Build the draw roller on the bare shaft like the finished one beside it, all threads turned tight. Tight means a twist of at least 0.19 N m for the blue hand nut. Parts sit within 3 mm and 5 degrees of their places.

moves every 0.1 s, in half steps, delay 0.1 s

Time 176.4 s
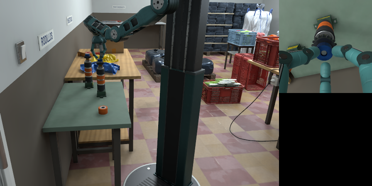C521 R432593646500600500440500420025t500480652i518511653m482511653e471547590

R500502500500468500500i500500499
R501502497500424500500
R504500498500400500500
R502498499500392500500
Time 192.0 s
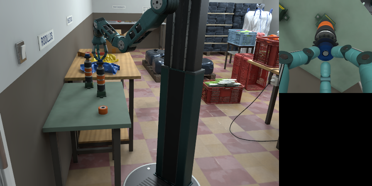C521 R432595647500600500546500411023t500480652i517510652m482510653e483562587

R499518498498582501500i501501501
R497518499498610501500
R497516499497620499500i502501502
R497516499499622498500i503501503
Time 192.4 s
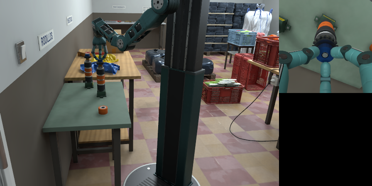C521 R432595647499600500487500401023t500480652i517510651m482510653e476555588

R497512499499612498500
R497508499499598498500t500499501i503502503m500500499
R500502500501558497500
R501494497501492497500
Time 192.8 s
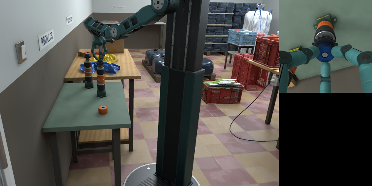C521 R432595647499600500424499435026t500479652i519511654m482510652e468540593

R503492497501452497500
R503492497501462497500i499499500m500500501
Ri498499499
R500500500500498500500
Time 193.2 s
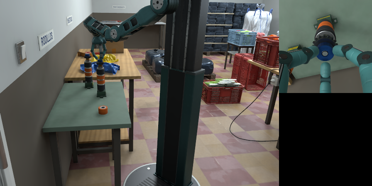C521 R432594646500600500440500420026t500478653i519511654m482510653e471546590

hold
R501500502t500501499
R500498500500490500500
R501498497500452500500
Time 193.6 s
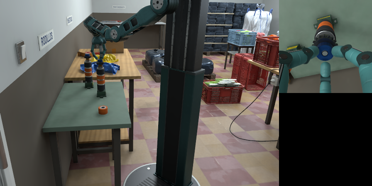C521 R432594647500600500442500418025t500479652i518511653m482510653e471547590

R501502497500412500500
R502502499500394500500
R503502501500392500500
R503506501500392500500
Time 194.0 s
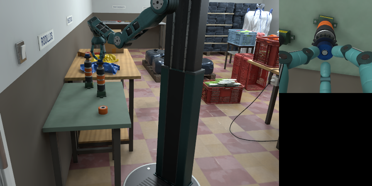C521 R432594646500600500500500400025t500479652i518511653m482510653e479559587

R501512502500410500500
R501514502501480502500
R502518499500554500500
R499518498497598499500
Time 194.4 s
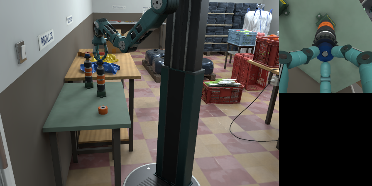C521 R432595647499600501536501407024t500479652i518510652m482510653e481561587

R497516499497616499500
R497516499499620498500t500500501m500500499
R499514498499618498500m501500499
R499508498499604498500
